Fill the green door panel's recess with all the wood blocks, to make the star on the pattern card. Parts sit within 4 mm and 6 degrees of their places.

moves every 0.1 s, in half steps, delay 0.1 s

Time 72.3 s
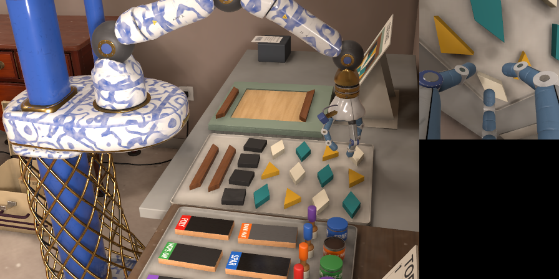C528 R573683571502600500482501598042t500471647i525515647m475515647e502582589

R510514440500480500500
R506510462500488500500
R502504484
R501500496
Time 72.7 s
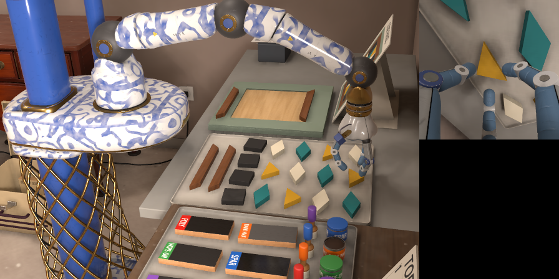C528 R576687557501600500467500594042t500471647i525515647m475515647e503594580

hold
hold
R499510502
R499520502
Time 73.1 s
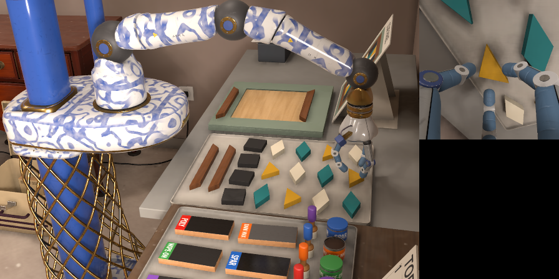C528 R576687556501600500467500594042t500471647i525515647m475515647e503594580

R499526502
R500524500
R500516500
R500510500t500504500i497498500m503498500
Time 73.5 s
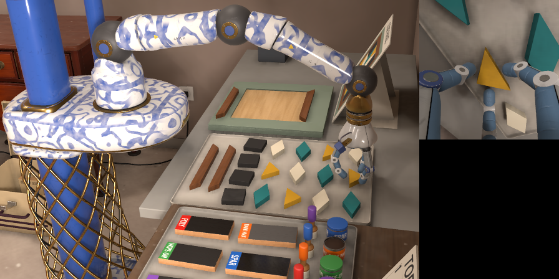C528 R576692557501600500467500594042t500471647i525515647m475515647e504597580

Rt500506500i495497500m505497500
Rt500506500i495497500
Rt500506500i495497500m505497500
Rt500502499i498498499m502498499
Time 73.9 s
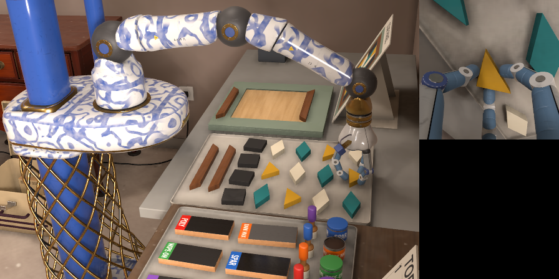C528 R576693557501600500467500594032t500477647i520512647m479512647e504598580

Rt500503498i495497498m505497498
R500496500t500503498
R500482500m504498498
R499466502
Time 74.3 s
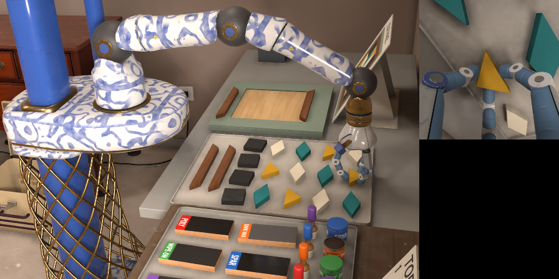C528 R576692557501600500467500594029t500478646i520512647m480511647e504598580

R496462511500508500500
R493462525500522500500e500456523
R489464547500540500500e498444540
R486466567500554500500e497440552
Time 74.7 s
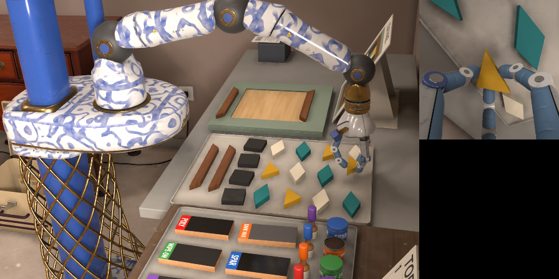C528 R575684560501600500477501597029t500478646i520512647m480511646e503590582

R479472586502572501500
R476478600502584501500
R475488606502588501500
R475496608502590501500
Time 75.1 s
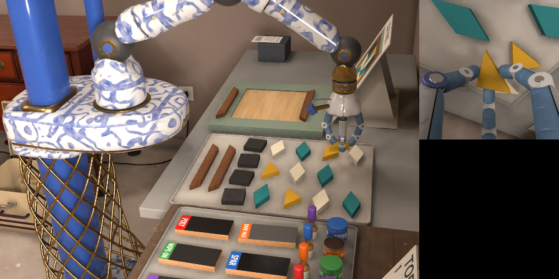C528 R570679579502600500531500595029t500478646i520512647m480511646e501577595

R475500606502588501500
R475498606502590501500
R475498608502590501500
R475500606502588501500e482490589
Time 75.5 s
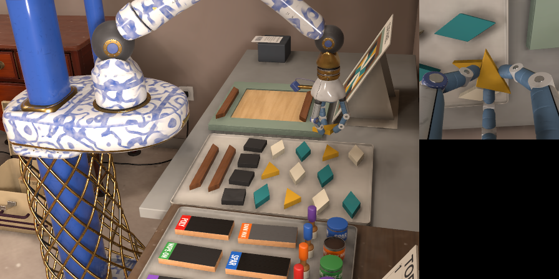C528 R564679601502600500583499556029t500478646i520512647m480511646e498570612

R475500608501590503500
R475500606501590503500
R476500604500588500500
R475500606500590500500
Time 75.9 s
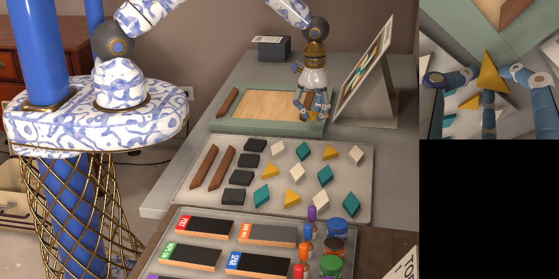C528 R559679624501600500600499494029t500478646i520512647m480511646e494568631

R475498608502590501500
R475500606502590501500
R476508604500588500500
R476514604500588500500e463530576
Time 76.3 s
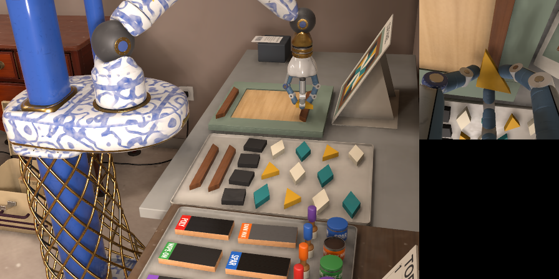C528 R553679647500600500575500434029t500478646i520512647m480511646e487570647

R479518590501576498500
R483518575503564499500
R488514549502544501500
R493508530500526500500
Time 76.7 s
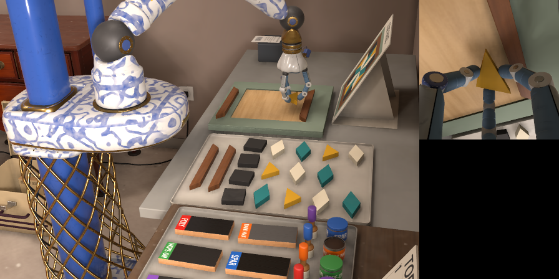C528 R549683665501600500532500405029t500478646i520512647m480511646e480576660

R497504514500512500500
hold
Ri496496497m503499499
hold
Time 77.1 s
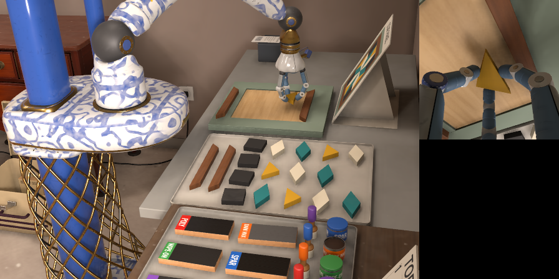C528 R548684667500600500524500403029t500478646i520512647m480511646e479578662

R500500500
R501508498
R503518499501498498500
R503522499
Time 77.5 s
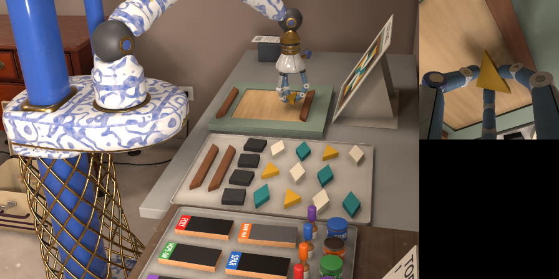C528 R548685667501600500525500403029t500478646i520511646m480511646e479578662

R501520498500498500500i495498499
R500516500
R500510500t500502499i497498499
Rt500501500i499499499m501500500
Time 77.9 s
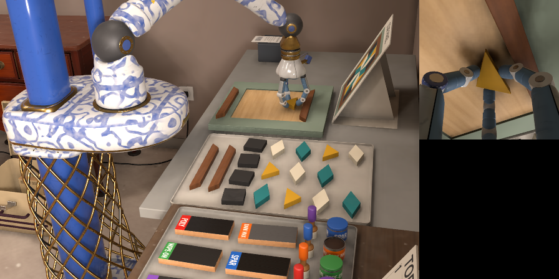C528 R549689667501600500526500403029t500478646i520511646m480511646e480581662

Rt500499500i501500499m499500500
Rt500499500m499501500
Rt500498500i501500500m498501500
Rm499501500
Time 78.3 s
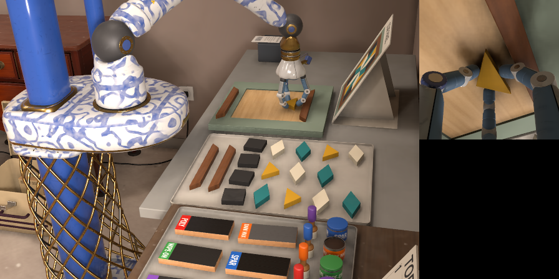C528 R548689667501600501526500403032t500476647i521512646m479512647e481581662

R500498500499500497500
R496496500494502481500t500499500
R491494501490504464500i501501500
R489492502488504459500m499500500
